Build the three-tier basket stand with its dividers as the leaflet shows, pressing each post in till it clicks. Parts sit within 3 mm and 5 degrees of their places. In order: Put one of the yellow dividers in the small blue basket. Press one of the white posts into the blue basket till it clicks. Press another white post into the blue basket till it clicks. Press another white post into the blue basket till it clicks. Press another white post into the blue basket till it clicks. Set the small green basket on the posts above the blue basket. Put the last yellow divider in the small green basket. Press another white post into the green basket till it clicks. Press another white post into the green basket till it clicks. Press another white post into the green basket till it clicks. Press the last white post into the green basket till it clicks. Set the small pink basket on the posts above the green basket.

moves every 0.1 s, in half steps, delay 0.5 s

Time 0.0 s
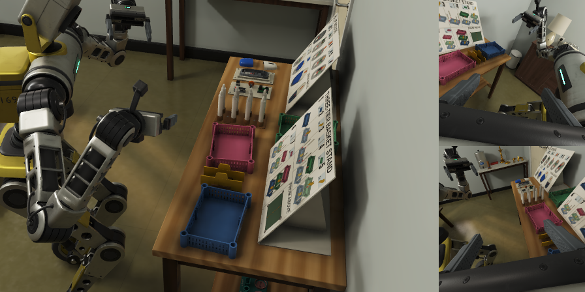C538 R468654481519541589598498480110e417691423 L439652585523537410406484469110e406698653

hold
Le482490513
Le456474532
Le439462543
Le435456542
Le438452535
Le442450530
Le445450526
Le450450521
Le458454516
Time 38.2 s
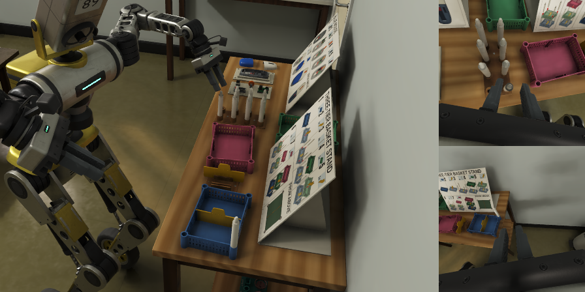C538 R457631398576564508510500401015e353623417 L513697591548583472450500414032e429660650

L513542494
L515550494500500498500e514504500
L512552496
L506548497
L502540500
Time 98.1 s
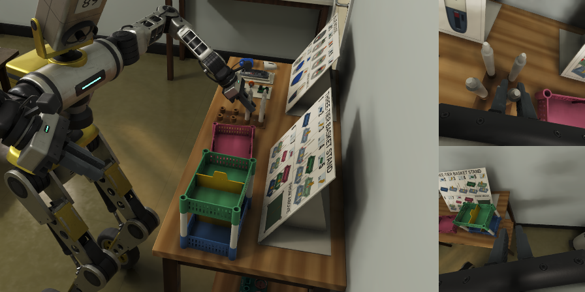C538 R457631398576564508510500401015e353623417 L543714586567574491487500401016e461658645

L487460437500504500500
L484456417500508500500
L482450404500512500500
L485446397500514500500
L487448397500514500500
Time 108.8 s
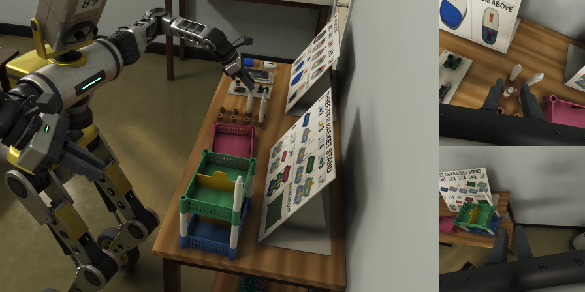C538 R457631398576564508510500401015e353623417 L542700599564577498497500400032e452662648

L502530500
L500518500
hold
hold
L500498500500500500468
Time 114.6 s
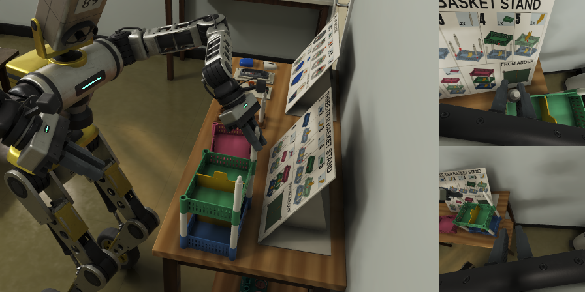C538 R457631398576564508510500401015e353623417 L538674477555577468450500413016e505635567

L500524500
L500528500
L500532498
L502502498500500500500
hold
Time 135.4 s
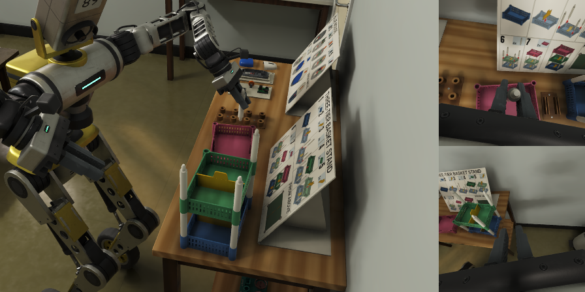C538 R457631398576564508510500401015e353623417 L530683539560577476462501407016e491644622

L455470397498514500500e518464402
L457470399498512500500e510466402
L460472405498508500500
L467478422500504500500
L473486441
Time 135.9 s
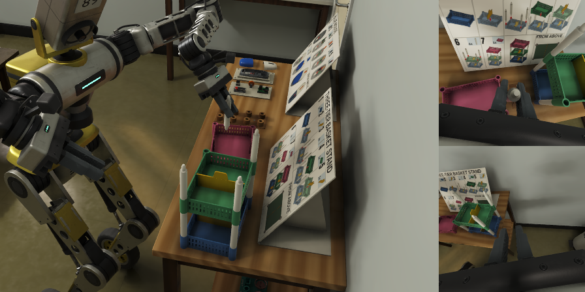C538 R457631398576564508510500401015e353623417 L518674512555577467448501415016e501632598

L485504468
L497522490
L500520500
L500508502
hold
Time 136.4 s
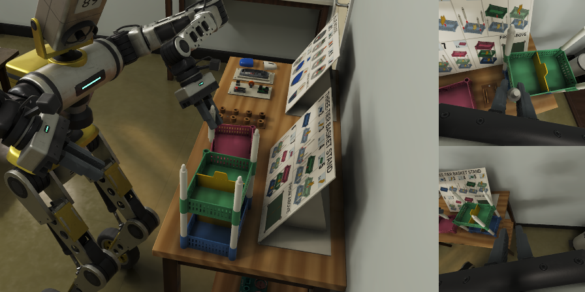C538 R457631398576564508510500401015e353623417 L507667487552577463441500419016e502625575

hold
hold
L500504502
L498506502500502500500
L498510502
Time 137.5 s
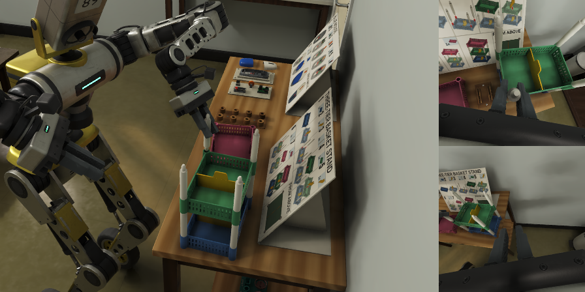C538 R457631398576564508510500401015e353623417 L506672485551577462441500419016e503628574

L500512500
L500510500
L500514500
L500518500500500502500
L500524500
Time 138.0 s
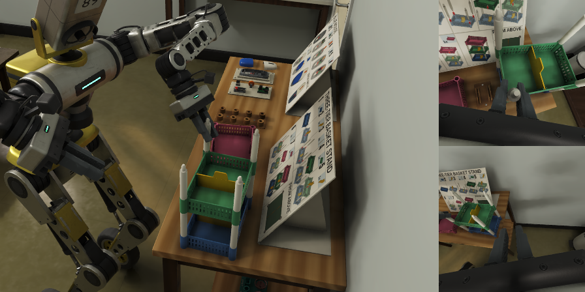C538 R457631398576564508510500401015e353623417 L506675485551577462441500420016e504629573

L500528500e502504498
L502532500
L502502500500500502500
hold
hold
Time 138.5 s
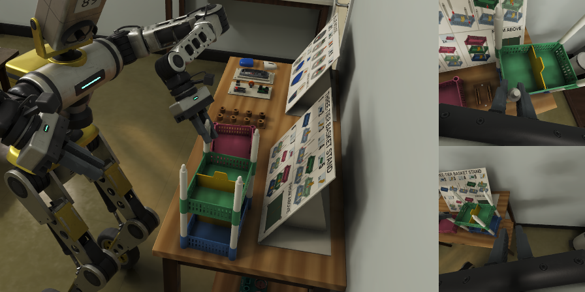C538 R457631398576564508510500401015e353623417 L506676485552576462441500420016e504630574

hold
hold
hold
L498502500502500502510
hold
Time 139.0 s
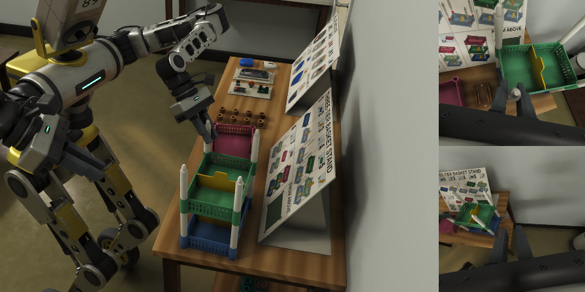C538 R457631398576564508510500401015e353623417 L506676485552576461441500419016e504629574

L500498500
hold
hold
hold
L498494502
L489484508
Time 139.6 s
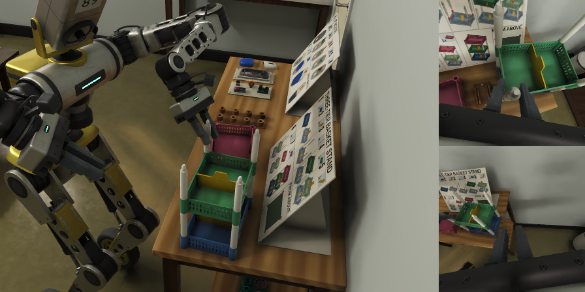C538 R457631398576564508510500401015e353623417 L506676485552577462441500419026e504629573

L480474515
L475474520
L471482526
L465500541500496502500
L470514559500492502500
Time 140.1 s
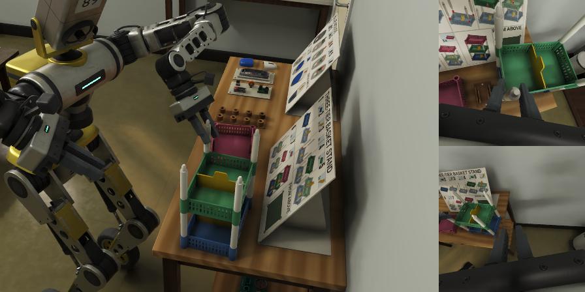C538 R457631398576564508510500401015e353623417 L505674486551577462441500419026e503628574

L487522577502488502500
L510528585503484504500
L535536590503480506500
L552540594503478506500
L560542593503476504500
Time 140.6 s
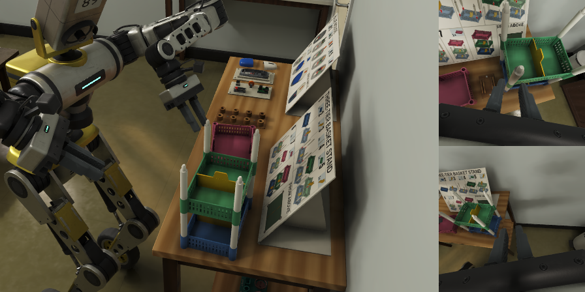C538 R457631398576564508510500401015e353623417 L497672496552577463443499418026e502626580

L559542591503476504500e478542584
L557544589503474506500e471536583
L553546591503474506500
L547550592503474504500
L540552595503476504500
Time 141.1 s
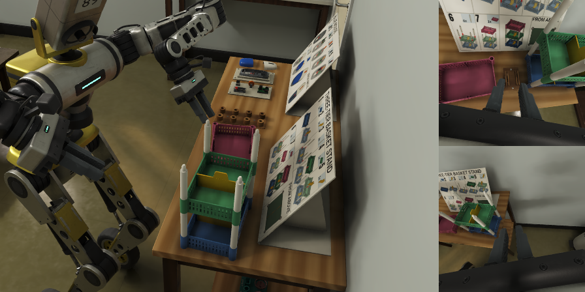C538 R457631398576564508510500401015e353623417 L507681520555580474459499409026e501635602

L532554596503478504500
L524552596503482504500
L513550591500486502500
L507546578500492502500
L502536554
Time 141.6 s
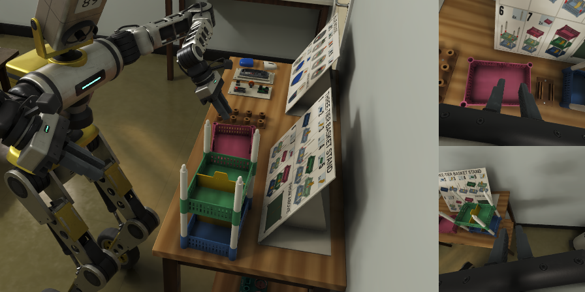C538 R457631398576564508510500401015e353623417 L520694544555583489481499402026e491647623

L501524532
L498512514
hold
hold
L506514499500498500500
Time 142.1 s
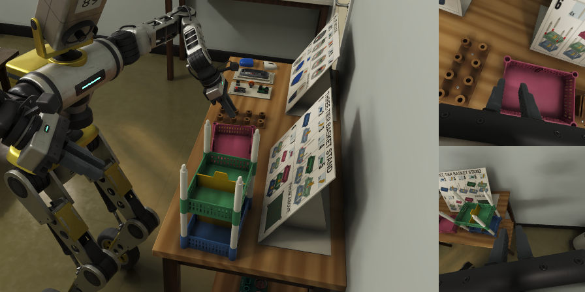C538 R457631398576564508510500401015e353623417 L524706566554584495491500400026e475655638

L512530498
L514544498
L514552498500500498500
L510554499
L506552499
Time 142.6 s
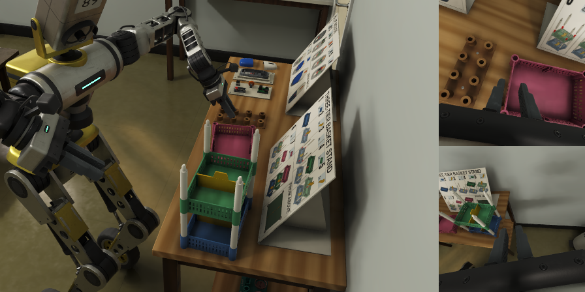C538 R457631398576564508510500401015e353623417 L524709568554584495492500400026e473656639

L504542501
L500532500
L500516500
L500506500
hold
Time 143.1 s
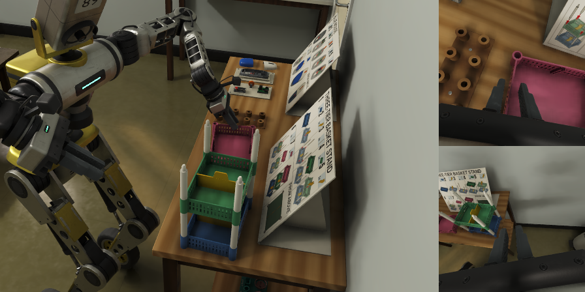C538 R457631398576564508510500401015e353623417 L527722567555583495492500400026e477657637

L500500500500500500474
hold
hold
hold
hold
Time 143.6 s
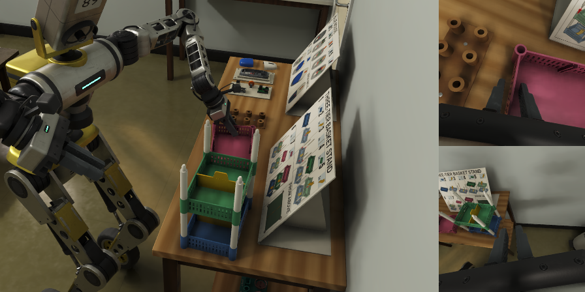C538 R457631398576564508510500401015e353623417 L527727567555583495492500400026e478657636

hold
L500484500
L498468498
L497454490
L493444481
L492424471
Re500500500 L491408467500502500500e516476488
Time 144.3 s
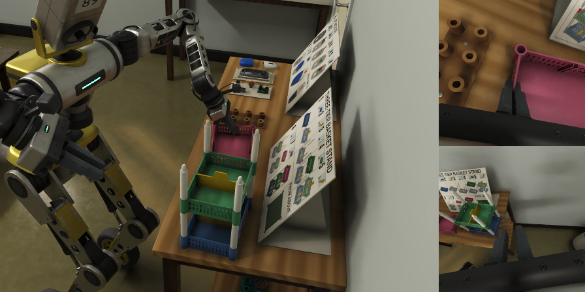C538 R457631398576564508510500401015e353623417 L527726567555584496492500400003e478657636

L493398465500504500500
L495394466500504500500
L495394466500506500500
L497394466
L499394462498504500500
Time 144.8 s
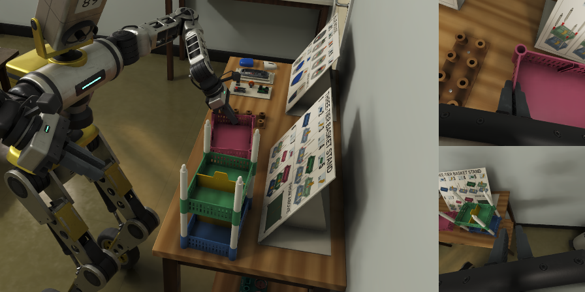C538 R457631398576564508510500401015e353623417 L525708562555584495491500400003e480654635

L500396460498506500500
L503400453498506498500e524442456
L504404445500506498500e527438446
L503412433500506500500e529440433
L503424421498506500500e528444425
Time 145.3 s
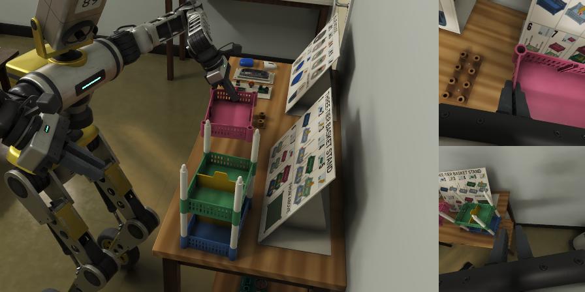C538 R457631398576564508510500401015e353623417 L524680553554584493487501401003e486645628

L501440407498506498500e524446416
L500456399498506498500
L497474391
L494486390500506500500
L492496390
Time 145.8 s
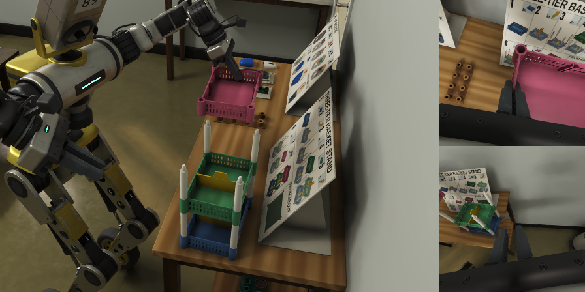C538 R457631398576564508510500401015e353623417 L525655537554584490481501402003e494629612

L490502390498504498500
L491510392498504498500
L490512398e493492410
L490514419498502500500e490494427
L493512438
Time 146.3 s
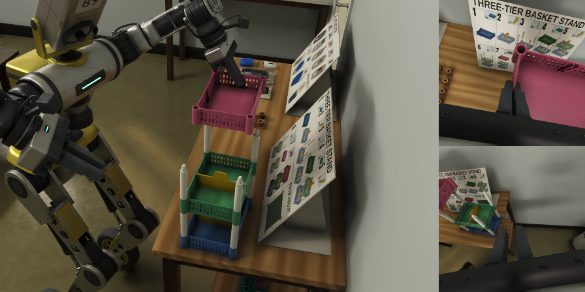C538 R457631398576564508510500401015e353623417 L524649508554584488477501403003e499620585

L497520468
L501526490
L502520502
L500506502
hold
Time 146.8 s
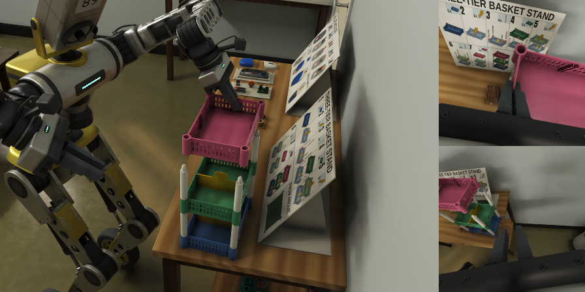C538 R457631398576564508510500401015e353623417 L521652484553583487475501403003e497618562

hold
hold
L496502503498500500500
L494506503
L496508503498502500500
L498510500
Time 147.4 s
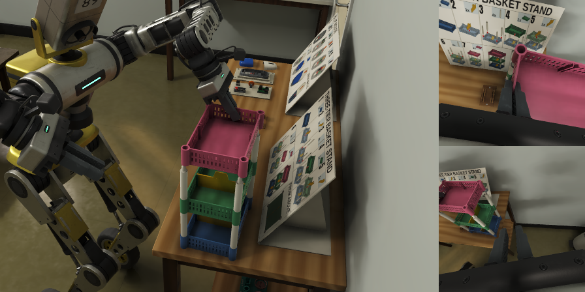C538 R457631398576564508510500401015e353623417 L521656483554583486475501403003e498620562

L500510498
L500512498
L500512500
L500510500
L500510500
L498512500
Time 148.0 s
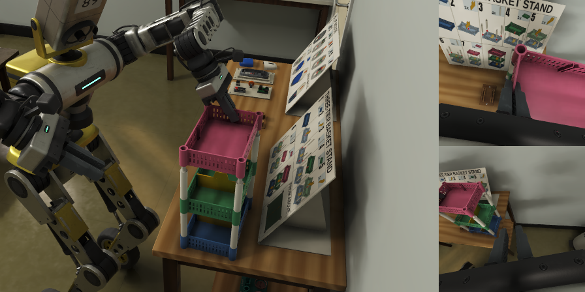C538 R457631398576564508510500401015e353623417 L520658483553583485474500404003e498620563

L500510500
L500506500
hold
L500502500
hold
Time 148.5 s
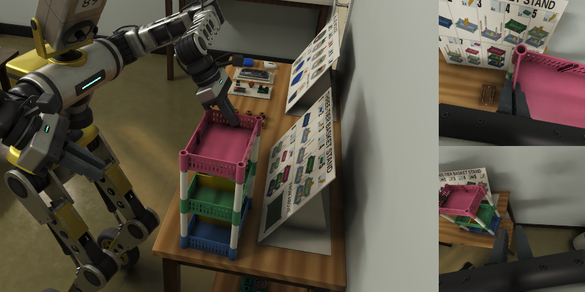C538 R457631398576564508510500401015e353623417 L520661483553583485474500404003e499622563

L500500500
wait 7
L500500500500500500517
hold
hold
L500500500500500498500
hold
L494490503
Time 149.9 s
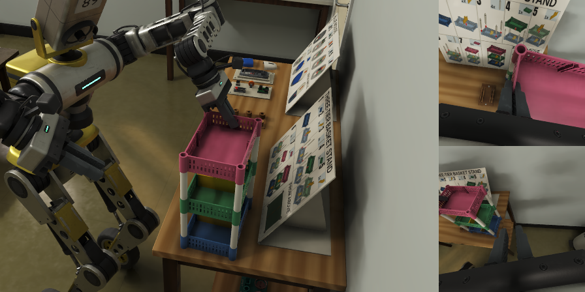C538 R457631398576564508510500401015e353623417 L520662483553583485474500403005e499622563

L484476504500500500507
L475464508
L467456511500500500523
L459454526
L454454545
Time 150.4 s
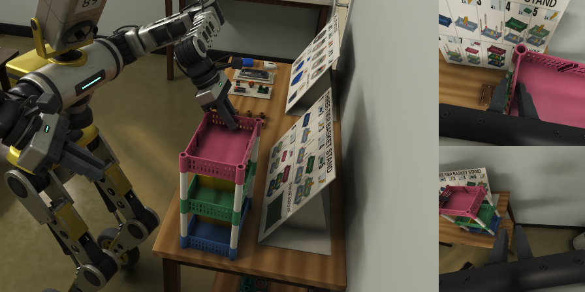C538 R457631398576564508510500401015e353623417 L520662483554583485474500403020e499622563

L452464563
L452480575
L461494568
L473498552
L484500531
